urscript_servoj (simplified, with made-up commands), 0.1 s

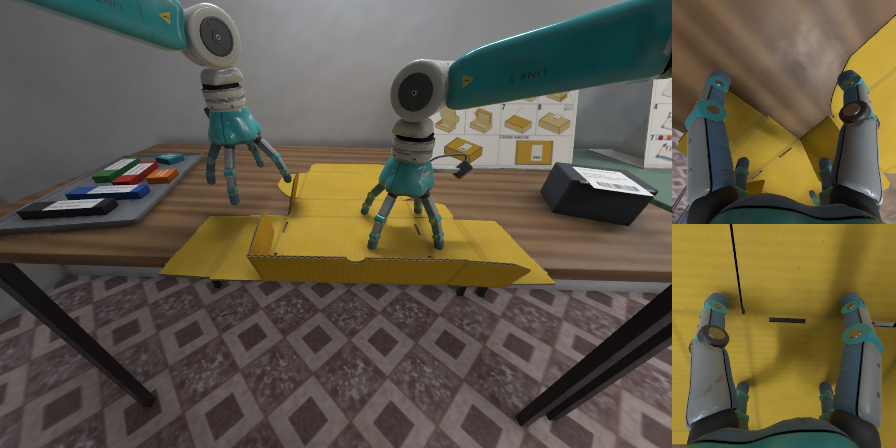R joints 76 27 -81 71 -98 75 101, 517 -97 791, 0 1 -100, -74 67 0, 126, tips 0 -77 121, 77 0 121, 0 75 122, -75 0 122. L joints 85 38 -89 66 -84 69 44, 582 186 849, 7 -4 -100, 100 0 7, 126, tips 0 75 122, 75 0 122, 0 -75 122, -75 0 122. Torso joints 418. Base. Head 2 34. Camera 164 4 1029, 83 3 -56, 3 -100 0
right: servoj([1.3274, 0.4718, -1.4170, 1.2345, -1.7085, 1.3115, 1.7699])
right: rq_move(0)
right: set_thumb([0.000, -0.077, 0.121])
right: set_index([0.077, 0.000, 0.121])
right: set_middle([0.000, 0.075, 0.122])
right: set_ring([-0.075, 0.000, 0.122])
left: servoj([1.4777, 0.6620, -1.5590, 1.1540, -1.4684, 1.2069, 0.7726])
left: rq_move(0)
left: set_thumb([0.000, 0.075, 0.122])
left: set_index([0.075, 0.000, 0.122])
left: set_middle([0.000, -0.075, 0.122])
left: set_ring([-0.075, 0.000, 0.122])
set_torso([0.418])
set_base([0.000, 0.000, 0.0000])
set_head([0.0327, 0.5944])

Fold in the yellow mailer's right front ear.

right: servoj([1.3132, 0.4599, -1.4304, 1.2278, -1.7220, 1.2953, 1.7618])
right: rq_move(5)
right: set_thumb([0.000, -0.074, 0.123])
right: set_index([0.074, 0.000, 0.122])
right: set_middle([0.000, 0.073, 0.123])
right: set_ring([-0.074, 0.000, 0.123])
left: servoj([1.5247, 0.7082, -1.5717, 1.1854, -1.4452, 1.3123, 0.7637])
left: set_thumb([0.000, 0.072, 0.123])
left: set_index([0.069, 0.000, 0.124])
left: set_middle([0.000, -0.069, 0.124])
left: set_ring([-0.069, 0.000, 0.124])
